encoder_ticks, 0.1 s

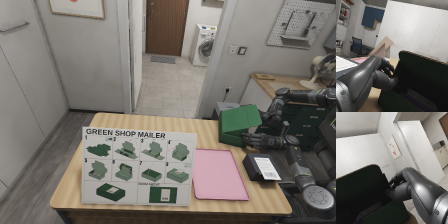R joints 49 50 -82 120 -51 -69 163, 513 -132 954, 79 58 -18, 59 -65 48, 14, tips 19 35 125, 19 68 127, 3 60 125, -11 55 121, -28 58 110. L joints 53 29 -84 120 -38 -100 141, 506 78 951, 88 -31 -35, -45 -78 -45, 9, tips 20 -36 124, 22 -65 127, 4 -55 124, -12 -53 121, -27 -55 109. Torso joints 264. Base. Camera 804 836 1564, 15 -78 -61, -96 -27 10
2603,2615,1113,3417,1472,1262,3902,14,19,35,125,19,68,127,3,60,125,-11,55,121,-28,58,110,2650,2383,1094,3411,1617,913,3653,9,20,-36,124,22,-65,127,4,-55,124,-12,-53,121,-27,-55,109,264,0,0,2048

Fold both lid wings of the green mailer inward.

2602,2614,1111,3413,1472,1265,3903,21,17,30,125,21,67,125,3,64,125,-12,67,122,-28,66,110,2651,2383,1094,3410,1619,915,3651,30,16,-26,124,21,-73,125,4,-68,125,-12,-66,121,-28,-69,109,263,0,0,2048
